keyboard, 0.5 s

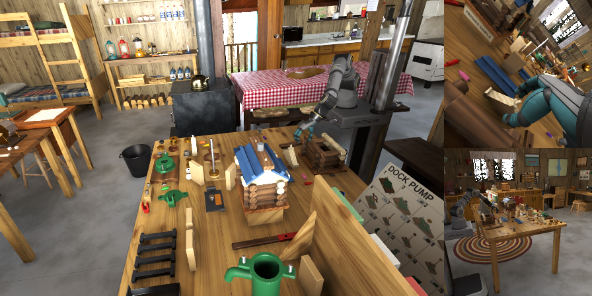R 379 605 1105, 0 100 1, -99 0 -12, 46, tips 12 10 104, 18 68 105, 4 69 105. Base. Camera 1545, -3 49 87, 100 6 0

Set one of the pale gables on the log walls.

> a32 f12 w19
